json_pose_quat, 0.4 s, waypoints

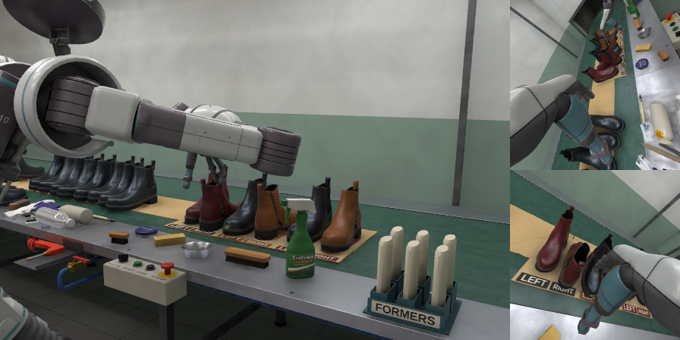R 600 -21 954, 0 0 -100, 100 0 0, 119, tips 21 -14 152, 30 130 154, 6 130 155. L 428 555 1108, 21 17 -96, -67 74 -1, 119, tips 21 14 152, 30 -130 154, 6 -130 154. Base. Camera -403 -1236 1253, 71 68 -16, 69 -72 1
{"right": {"position": [0.600, -0.021, 0.954], "rotation": [0.000, 0.707, 0.707, 0.000], "gripper": 0.119, "thumb": [0.021, -0.014, 0.152], "index": [0.030, 0.130, 0.154], "middle": [0.006, 0.130, 0.155]}, "left": {"position": [0.428, 0.555, 1.108], "rotation": [0.129, -0.357, 0.924, 0.044], "gripper": 0.119, "thumb": [0.021, 0.014, 0.152], "index": [0.030, -0.130, 0.154], "middle": [0.006, -0.130, 0.154]}, "base": [0.000, 0.000, 0.000]}

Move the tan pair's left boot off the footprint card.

{"right": {"position": [0.640, -0.049, 0.958], "rotation": [-0.005, 0.797, 0.604, -0.019], "gripper": 0.102, "thumb": [0.021, -0.002, 0.153], "index": [0.030, 0.118, 0.155], "middle": [0.006, 0.118, 0.154]}, "left": {"position": [0.429, 0.555, 1.108]}}
